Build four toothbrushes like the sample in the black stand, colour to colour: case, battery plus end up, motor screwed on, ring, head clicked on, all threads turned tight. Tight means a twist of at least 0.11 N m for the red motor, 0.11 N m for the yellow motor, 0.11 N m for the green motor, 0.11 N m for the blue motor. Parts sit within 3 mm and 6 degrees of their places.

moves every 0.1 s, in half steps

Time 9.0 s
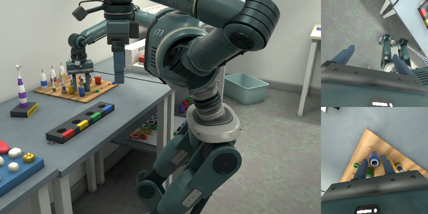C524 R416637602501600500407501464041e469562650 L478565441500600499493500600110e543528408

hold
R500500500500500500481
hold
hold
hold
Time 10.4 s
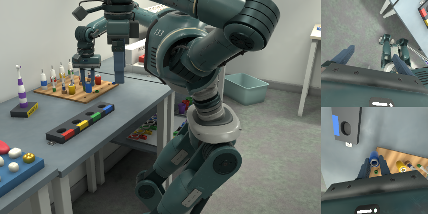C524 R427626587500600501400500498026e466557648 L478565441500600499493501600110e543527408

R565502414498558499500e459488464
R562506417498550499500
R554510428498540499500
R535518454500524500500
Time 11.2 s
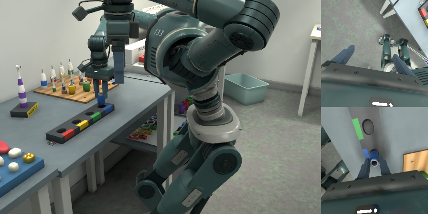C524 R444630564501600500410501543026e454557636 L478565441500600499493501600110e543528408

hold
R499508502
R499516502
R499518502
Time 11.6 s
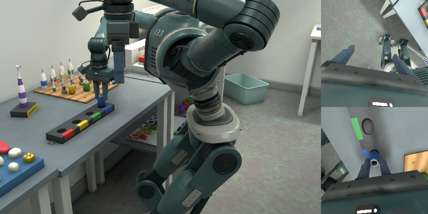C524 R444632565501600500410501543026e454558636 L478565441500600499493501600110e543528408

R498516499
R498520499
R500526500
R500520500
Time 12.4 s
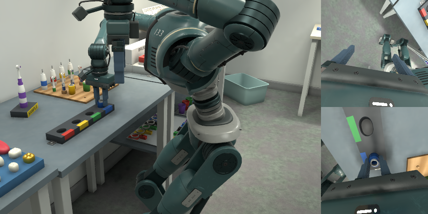C524 R444638564501600500410501543027e453561635 L478565441500600499493500600110e543528408

hold
hold
hold
R500496500
R500476500
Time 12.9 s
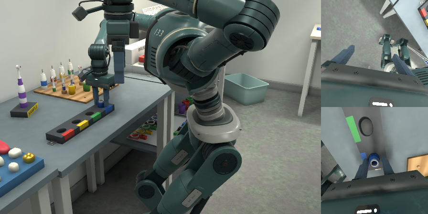C524 R444638564501600500410501544036e452561635 L478565441500600499493500600110e543528408

R499458504500498500500
R495452525500490500500
R488456552500482500500
R481468580500472500500e566488564
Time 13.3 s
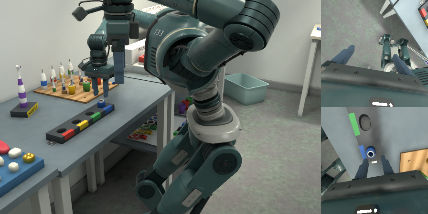C524 R442629570501600500407500538036e458557641 L478565441500600500493500600110e543528408

R479480599500464500504e581498568
R477488605500458500500e585512564
R477494608500454500500e582516551
R474496608500452500500
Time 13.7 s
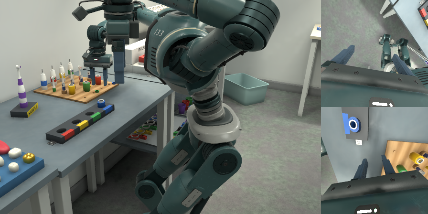C524 R438625589501600499401501513040e476558655 L478565441500600500493500600110e543528408

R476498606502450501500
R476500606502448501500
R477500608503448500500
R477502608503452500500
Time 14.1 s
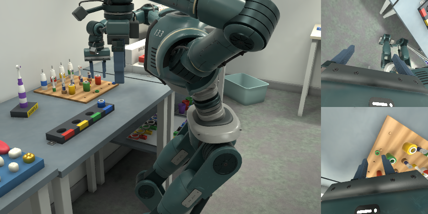C524 R433625614500600499404500472040e491563661 L478565441500600500493500600110e543528408

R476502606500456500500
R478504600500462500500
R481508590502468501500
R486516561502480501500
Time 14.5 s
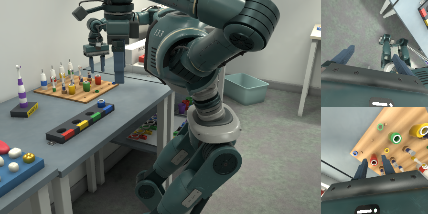C524 R428626636500600499416500446040e498565663 L478565441500600500493500600110e543528408

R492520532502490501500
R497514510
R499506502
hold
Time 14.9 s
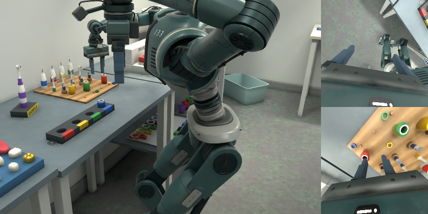C524 R427629640500600500418500443040e498565663 L478565441500600500493500600110e543528408

R500500500
R500498500
R504486501500504500500
R512476504500510500500
R528484513500522500500
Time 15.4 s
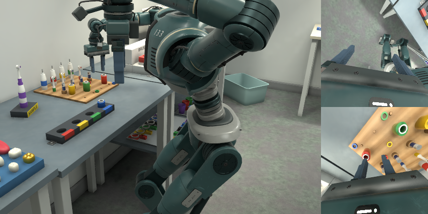C524 R428627641500600500416500446040e499565663 L478565441500600499493500600110e543528408

R537500517498530499500
R529514515500522497500
R512522507501510498500
R503516500
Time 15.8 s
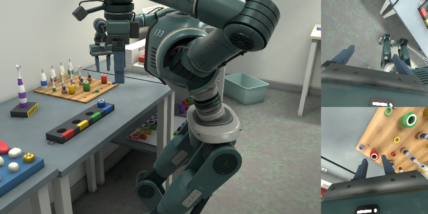C524 R434629643501600500409501459040e505567664 L478565441500600499493501600110e543528408

hold
R500500500
hold
R499504502
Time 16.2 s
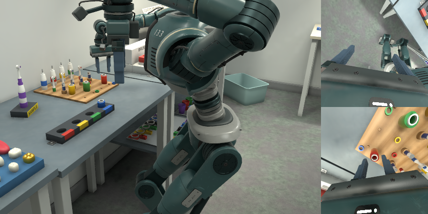C524 R434629643501600500409501459040e505567664 L478565441500600499493501600110e543528408

R500518500
R500534500
R500538500
R500530500
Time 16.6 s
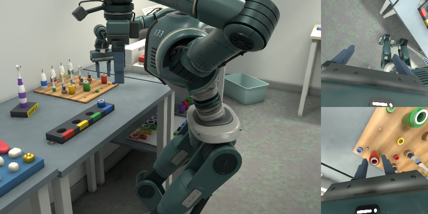C524 R434635643501600500409501459040e504567664 L478565441500600499493501600110e543528408

R500516500
hold
hold
R500500500500500500481
hold
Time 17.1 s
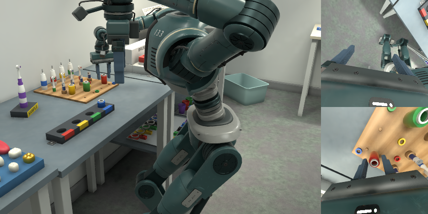C524 R434637643501600500409501459037e504567664 L478565441500600499493500600110e543528408

hold
hold
hold
hold
R500480487500502500500
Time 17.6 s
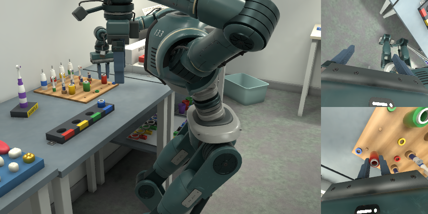C524 R434637643501600500409501459026e504567664 L478565441500600499493500600110e543528408

R497462469500504500500
R491460438499508502500
R486468409500514500500
R486478393500516500500e439478486
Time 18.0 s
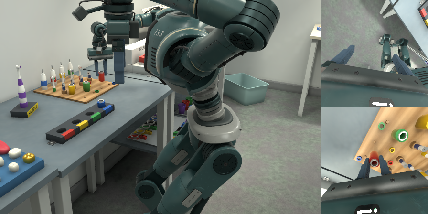C524 R432630631500600500406500465026e499566663 L478565441500600499493501600110e543528408

R486484391500518500500e431474480
R486488391497520500500e425476475
R487492389497522500500e421478470
R487494389500522500500e415474459
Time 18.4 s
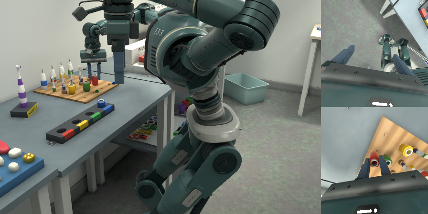C524 R429627611500600500403500477026e483560658 L478565441500600499493501600110e543527408

R487496389500524500500
R486496391499524502500
R487498389497524500500
R487500389498524499500
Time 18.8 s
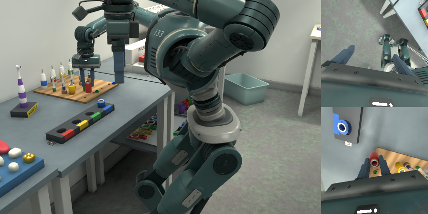C524 R426626584500600500400500496026e464556646 L478565441500600499493501600110e543528408

R487500389500526500500
R487500389499526502500e430486418
R487500389499524502500
R486500391499522502500
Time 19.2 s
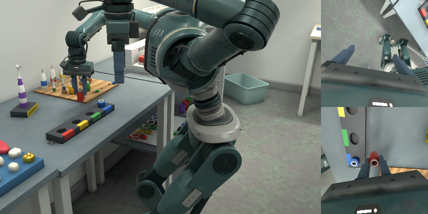C524 R423626563500600500401500513026e448554628 L478565441500600499493501600110e543527408

R487500389497522500500
R487500392498522499500
R489500390500522500500
R487502392499520502500e474500396
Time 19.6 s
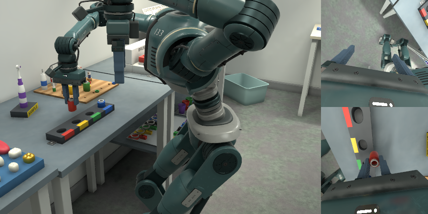C524 R420626537501600501405501531026e439555607 L478565441500600499493501600110e543528408

R487502392499518502500
R486504396499516502500
R489508406500512500500
R492516440500508500500
